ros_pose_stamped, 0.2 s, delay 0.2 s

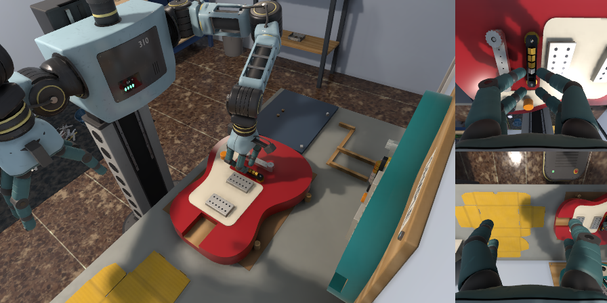R 354 -361 321, 0 0 -100, 0 100 0, 112, tips 19 -66 131, 19 66 131, -19 66 131, -19 -66 131. L 437 32 75, -9 0 -100, -2 -100 0, 15, tips 19 15 130, 19 -16 131, -19 -15 131, -19 15 131. Base. Camera 776 -415 684, -47 53 -71, 80 60 -7
right_pose: {position: {x: 0.3541, y: -0.3613, z: 0.3207}, orientation: {x: 0.000, y: -1.000, z: -0.001, w: 0.001}}
right_gripper: {position: 0.1117}
right_thumb: {thumb_x: 0.0186, thumb_y: -0.0659, thumb_z: 0.1311}
right_index: {index_x: 0.0186, index_y: 0.0658, index_z: 0.1312}
right_middle: {middle_x: -0.0186, middle_y: 0.0657, middle_z: 0.1312}
right_ring: {ring_x: -0.0186, ring_y: -0.0658, ring_z: 0.1312}
left_pose: {position: {x: 0.4366, y: 0.0324, z: 0.0754}, orientation: {x: -0.999, y: 0.012, z: 0.043, w: 0.001}}
left_gripper: {position: 0.0150}
left_thumb: {thumb_x: 0.0186, thumb_y: 0.0154, thumb_z: 0.1305}
left_index: {index_x: 0.0186, index_y: -0.0157, index_z: 0.1307}
left_middle: {middle_x: -0.0186, middle_y: -0.0149, middle_z: 0.1306}
left_ring: {ring_x: -0.0186, ring_y: 0.0150, ring_z: 0.1307}
base: {forward: 0.0000, left: 0.0000, turn_left: 0.000}

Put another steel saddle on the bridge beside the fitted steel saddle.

right_pose: {position: {x: 0.3540, y: -0.3613, z: 0.3207}, orientation: {x: 0.000, y: -1.000, z: 0.000, w: 0.001}}
right_thumb: {thumb_x: 0.0186, thumb_y: -0.0658, thumb_z: 0.1312}
right_index: {index_x: 0.0186, index_y: 0.0657, index_z: 0.1312}
right_ring: {ring_x: -0.0186, ring_y: -0.0657, ring_z: 0.1312}
left_pose: {position: {x: 0.4488, y: 0.1046, z: 0.1029}, orientation: {x: -0.995, y: 0.090, z: 0.037, w: 0.003}}
left_gripper: {position: 0.0164}
left_thumb: {thumb_x: 0.0186, thumb_y: 0.0161, thumb_z: 0.1314}
left_index: {index_x: 0.0186, index_y: -0.0160, index_z: 0.1307}
left_middle: {middle_x: -0.0186, middle_y: -0.0163, middle_z: 0.1310}
left_ring: {ring_x: -0.0186, ring_y: 0.0164, ring_z: 0.1310}
base: {forward: 0.0002, left: 0.0000, turn_left: 0.000}
